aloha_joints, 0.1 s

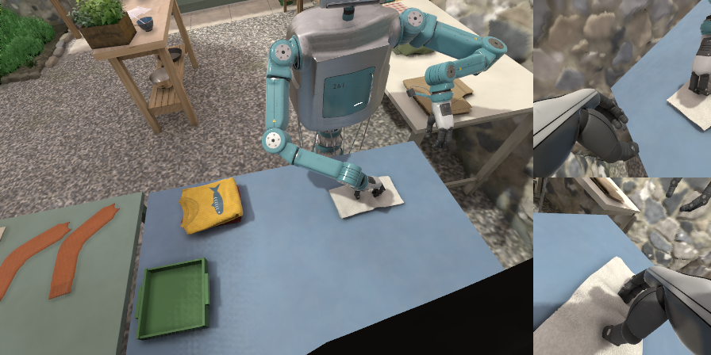R joints 52 22 -64 79 77 -60 -49, 460 -31 19, 0 1 -100, 1 100 1, 53, tips 15 12 124, 21 80 125, 4 79 125. L joints 59 60 -62 141 38 -86 69, 412 208 198, 5 0 -100, -100 7 -5, 36, tips 15 -21 124, 21 -72 125, 4 -73 125. Torso joints 336. Base. Camera 948 -444 938, -60 4 -80, 23 97 -12
[1.037, 1.049, -1.083, 2.465, 0.662, -1.510, 1.203, 0.38, 0.015, -0.021, 0.124, 0.021, -0.072, 0.125, 0.004, -0.073, 0.125, 0.909, 0.386, -1.122, 1.382, 1.341, -1.053, -0.853, 0.55, 0.015, 0.012, 0.124, 0.021, 0.080, 0.125, 0.004, 0.079, 0.125, 0.336, 0.000, 0.000, 0.000]

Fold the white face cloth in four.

[1.038, 1.048, -1.083, 2.463, 0.664, -1.510, 1.202, 0.38, 0.015, -0.021, 0.124, 0.021, -0.072, 0.125, 0.004, -0.073, 0.125, 0.906, 0.384, -1.125, 1.372, 1.339, -1.054, -0.857, 0.36, 0.015, 0.017, 0.124, 0.021, 0.075, 0.125, 0.004, 0.075, 0.125, 0.336, 0.000, 0.000, 0.000]
